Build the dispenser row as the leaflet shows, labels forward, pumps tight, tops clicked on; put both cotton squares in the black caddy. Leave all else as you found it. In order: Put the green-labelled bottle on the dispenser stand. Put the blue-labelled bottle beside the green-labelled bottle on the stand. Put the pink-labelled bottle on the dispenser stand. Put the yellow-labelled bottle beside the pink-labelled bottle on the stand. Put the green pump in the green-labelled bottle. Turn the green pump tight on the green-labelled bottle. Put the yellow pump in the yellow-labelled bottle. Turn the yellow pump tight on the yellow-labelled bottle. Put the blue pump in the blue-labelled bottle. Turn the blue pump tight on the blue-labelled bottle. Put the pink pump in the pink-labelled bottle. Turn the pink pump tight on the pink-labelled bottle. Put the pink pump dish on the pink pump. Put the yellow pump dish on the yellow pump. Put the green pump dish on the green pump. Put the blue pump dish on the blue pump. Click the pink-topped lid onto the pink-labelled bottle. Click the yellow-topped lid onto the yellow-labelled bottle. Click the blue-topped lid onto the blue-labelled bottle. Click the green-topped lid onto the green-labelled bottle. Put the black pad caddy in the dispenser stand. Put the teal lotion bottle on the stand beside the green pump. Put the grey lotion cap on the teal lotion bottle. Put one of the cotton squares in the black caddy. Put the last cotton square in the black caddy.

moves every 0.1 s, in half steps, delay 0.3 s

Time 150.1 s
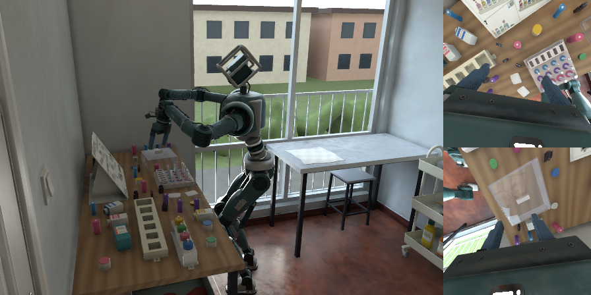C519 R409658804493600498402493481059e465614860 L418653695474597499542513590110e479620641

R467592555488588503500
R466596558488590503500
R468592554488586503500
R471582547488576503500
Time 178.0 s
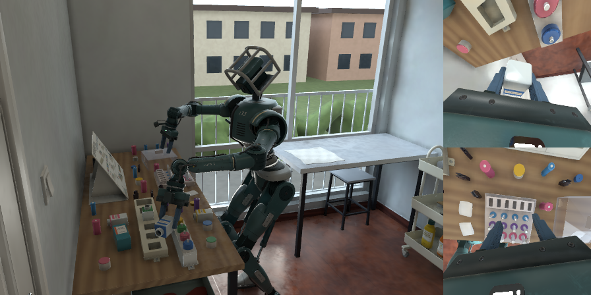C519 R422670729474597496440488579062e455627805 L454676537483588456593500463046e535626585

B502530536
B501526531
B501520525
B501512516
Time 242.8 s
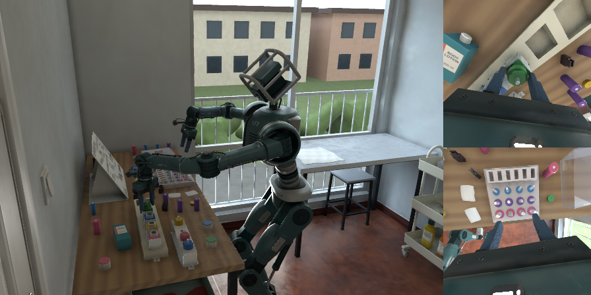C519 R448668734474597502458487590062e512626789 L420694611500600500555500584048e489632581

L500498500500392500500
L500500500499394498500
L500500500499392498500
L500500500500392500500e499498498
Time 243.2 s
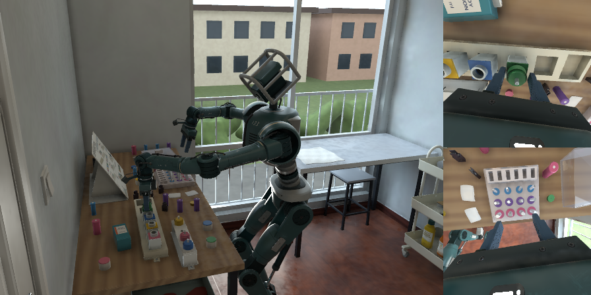C519 R448668734474597502458487590062e512626789 L420694611499600500477500597048e489632582

L500500500500392500500
L500500500500392500500
L500502500500394500500
L502500499499404498500
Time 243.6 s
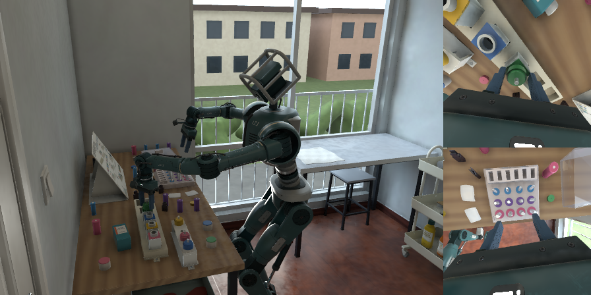C519 R448668734474597502458487590062e512626789 L420694611500600500413500550048e489633582

L502500499499420498500
L498500501500446500500e500496500
L498500501500476500500
L500498500500494500500
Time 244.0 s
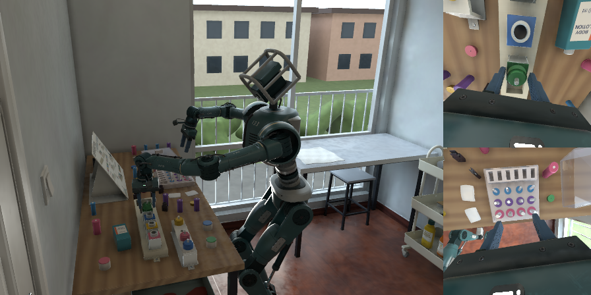C519 R448668734474597502458487590062e512626789 L420694611500600500402500478048e489634582

hold
hold
hold
L500502500500500500475
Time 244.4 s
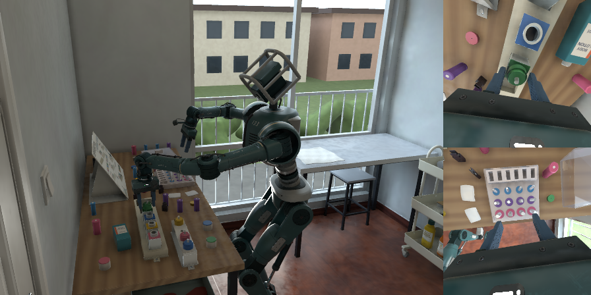C519 R448668734474597502458487590062e512626789 L420694611500600500408500461048e489634582

hold
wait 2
L500500500500504500500
L500500500500528500500
L500500500501554502500
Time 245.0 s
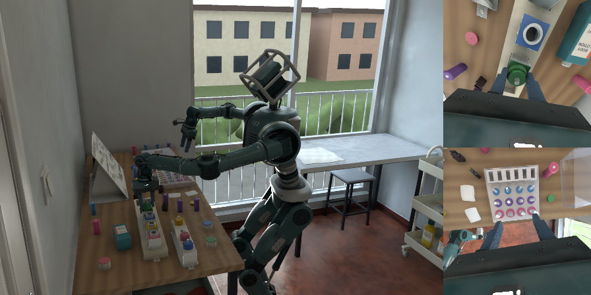C519 R448668734474597502458487590062e512626789 L420694611500600500408500461038e489634582

L500500500501580502500
L498500501501598502500
L498500501501606502500
L498500501501608502500e499490498
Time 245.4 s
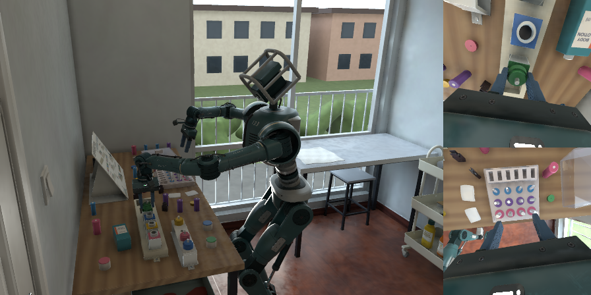C519 R448668734474597502458487590062e512626789 L420694611500600500403500475038e489634582

L498500501501608502500
L498500501503608501500
L498500501503606501500
L498500501501606502500
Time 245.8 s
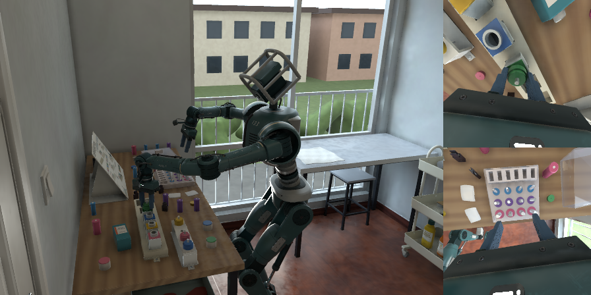C519 R448668734474597502458487590062e512626789 L420694611500600500416500555038e489633582

L498500501501608502500e501494497
L500500500501608502500
L500500500503606501500
L501500502503606501500
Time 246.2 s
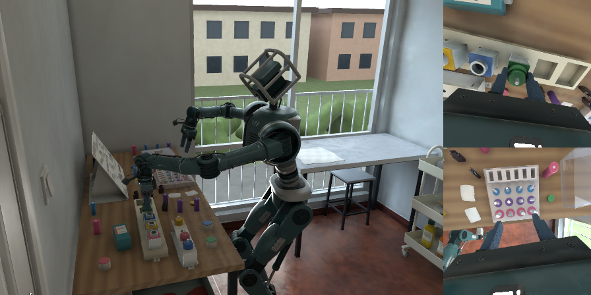C519 R448668734474597502458487590062e512626789 L420694611500600500481500598038e489633582

L499500503501608502500e497492499
L498500501500608500500
L500500500500606500500
L501500502501608502500
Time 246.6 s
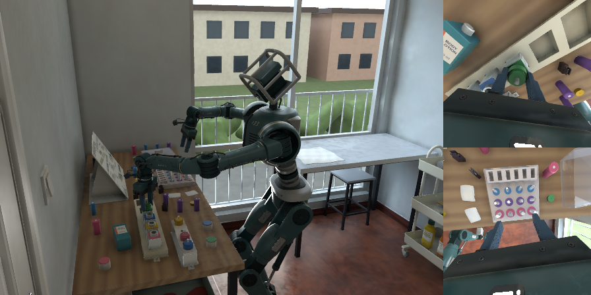C519 R448668734474597502458487590062e512626789 L420694611500600500558500581038e489632581

L500500500503610501500
L500500500503608501500e497492499
L500500500501608502500
L500500500501608502500
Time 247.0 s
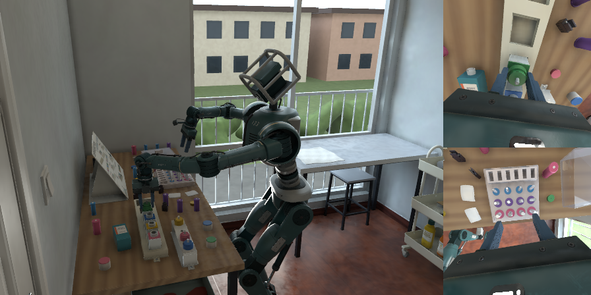C519 R448668734474597502458487590062e512626789 L420694611500600500599500513038e489632581

L500500500500608500500
L500500500500604500500
L500500500500590500500
L498500501501572502500
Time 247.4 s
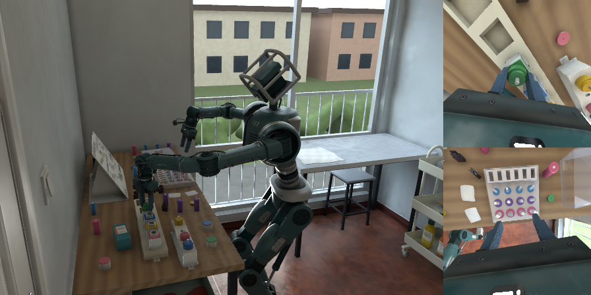C519 R448668734474597502458487590062e512626789 L420695611500600500578500438038e489631581

L498500501501546502500
hold
hold
hold
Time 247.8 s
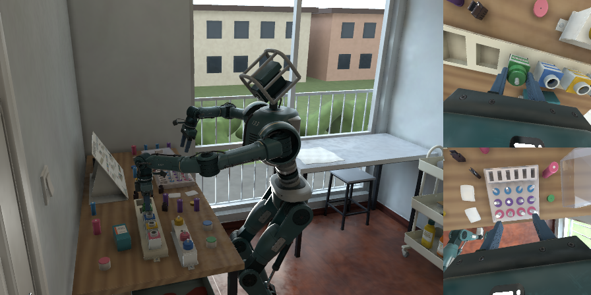C519 R448668734474597502458487590062e512626789 L420695611500600500531500405038e489631582

L501500502500504500510
hold
hold
hold
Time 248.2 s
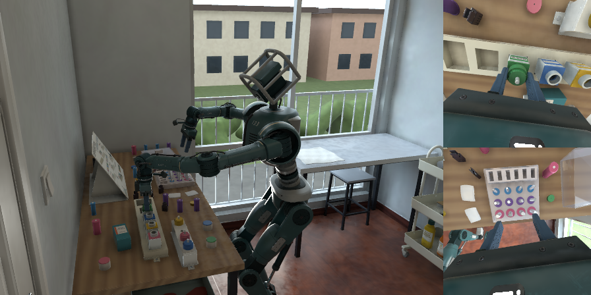C519 R448668734474597502458487590062e512626789 L420695611500600500519500402038e489631582

hold
hold
L500490500
L500478500e500482496
L502460499500496500500
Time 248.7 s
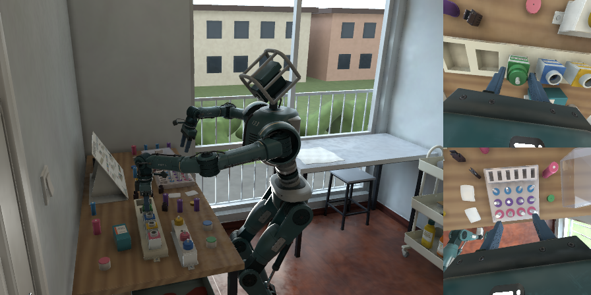C519 R448668734474597502458487590062e512626789 L420695611500600500517500402048e489631582

L507448496500488500510
L518450488500466500500
L532458479500442500500
L544468472500422500500
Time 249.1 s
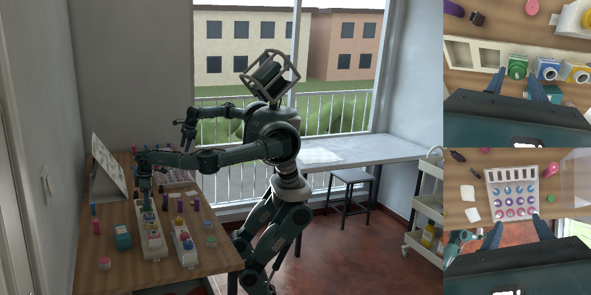C519 R448668734474597502458487590062e512626789 L420689611500600500520500402048e489628581

L553474468499410498500e534490438
Re500502500 L556484466501404497500e538490437
L558492465501404497500
L560500464499402498500
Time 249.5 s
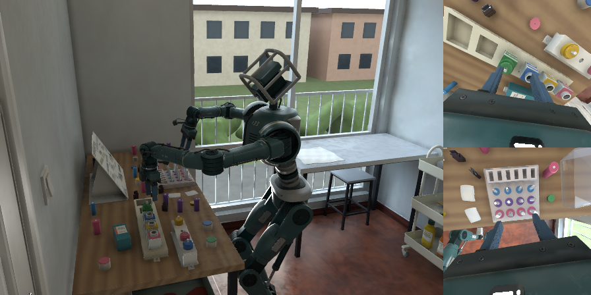C519 R448668734474597502458487590062e512626789 L426681607499600500555500416058e493625571

L558502465499402498500
L555510464499402498500
L552514466500402500500e544504457
L551522469502404499500e547502458
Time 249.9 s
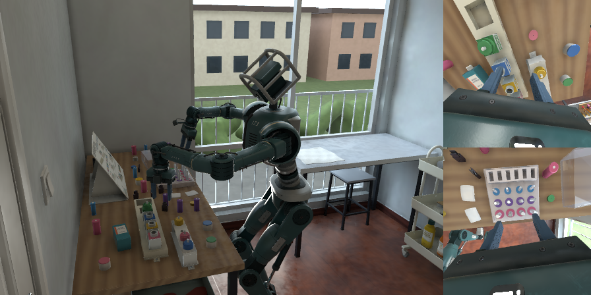C519 R448668734474597502458487590062e512626789 L441678598499600500599500483058e502624557

L548524471502412499500
L538522478499432498500
L525514484499454498500
L513508491500476500500
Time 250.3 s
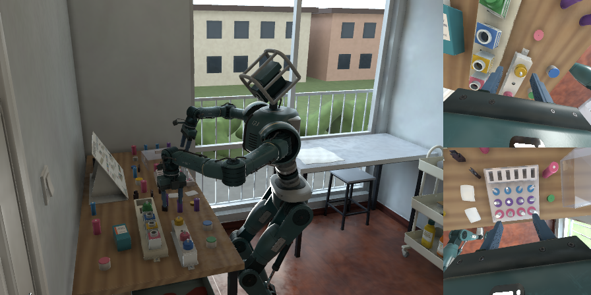C519 R448668734474597502458487590062e512626789 L452682591499600500585500552058e512625547

L505504497
L502502499
hold
hold
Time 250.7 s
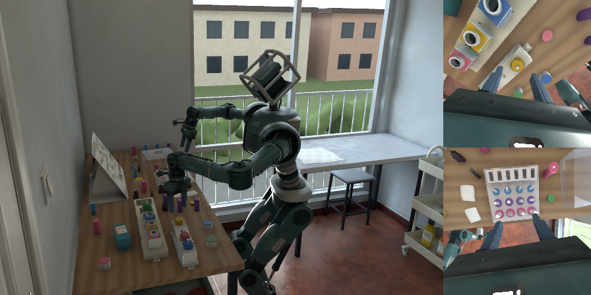C519 R448668734474597502458487590062e511627789 L457685588499600500566501575058e518627543

L500506500
L500516500
L500530500501500497500
L500540500501498497500
L500544500
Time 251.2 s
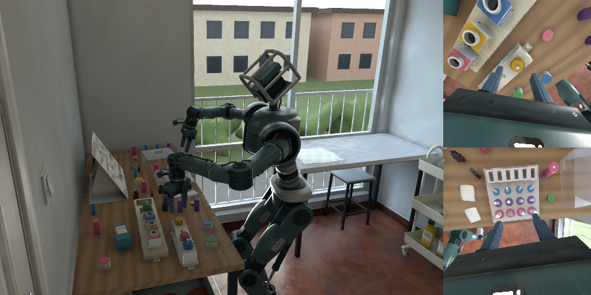C519 R448668734474597502458487590062e511627789 L457686588500600500567500575058e518627543

L501542502
L501538502
L500532500
L502522499
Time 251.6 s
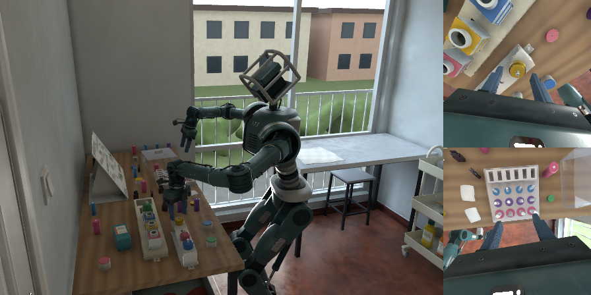C519 R448668734474597502458487590062e511627789 L457694588501600500566499575058e517630544

L500514500
hold
hold
hold
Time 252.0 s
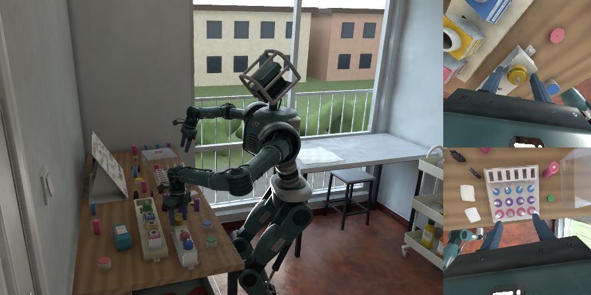C519 R448668734474597502458487590062e511627789 L458700588501600500566499575058e517633545

L500500500500500500465
hold
hold
hold
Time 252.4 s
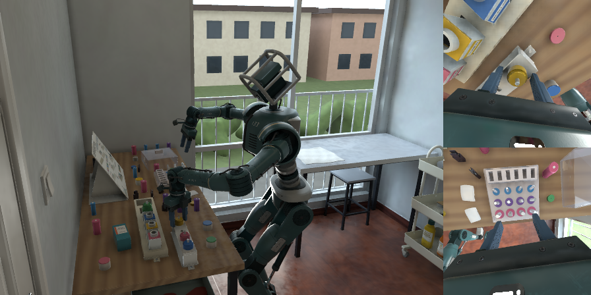C519 R448668734474597502458487590062e511627789 L458701588501600500566499575057e517633545

hold
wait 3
L500492500
L500480500
L500462500
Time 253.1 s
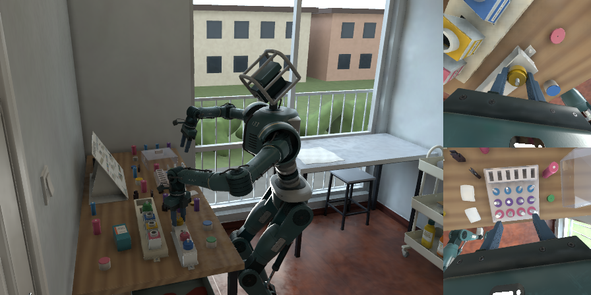C519 R448668734474597502458487590062e511627789 L457701588501600500566499575038e517633545

L500448500
L499440498500496500500e503470493
L499442498500490500500
L492450495500470500500
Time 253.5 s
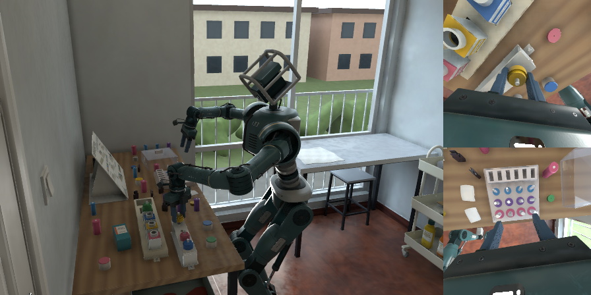C519 R448668734474597502458487590062e511627789 L458695588501600500566500575038e518632544

L486460493500448500500
L479468490500428500500
L476474489500416500500
L474478489499408498500
